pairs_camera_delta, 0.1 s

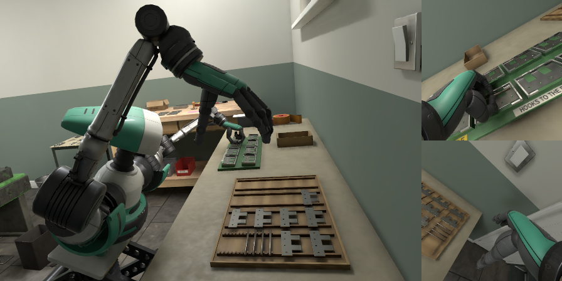R 36 -7 535, 12 96 25, 98 -7 -19, 96, tips 15 -12 123, 21 106 124, 4 106 125, -13 107 122, -28 104 102. L 143 22 1583, 21 98 -2, -94 21 28, 0, tips 18 -37 106, 19 -53 108, 6 -45 65, -10 -42 58, -22 -41 52. Base. Camera 1304, -13 -96 -25

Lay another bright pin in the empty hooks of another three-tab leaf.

R: position x=+0 y=+0 z=+0 | L: position x=+0 y=+0 z=+0 thumb thumb_x=+0 thumb_y=+3 thumb_z=+0 index index_x=+0 index_y=-3 index_z=+0 middle middle_x=+0 middle_y=+0 middle_z=+0 ring ring_x=+0 ring_y=+0 ring_z=+0 little little_x=+0 little_y=+0 little_z=+0 | base forward=+0 left=+0 turn_left=+0.0
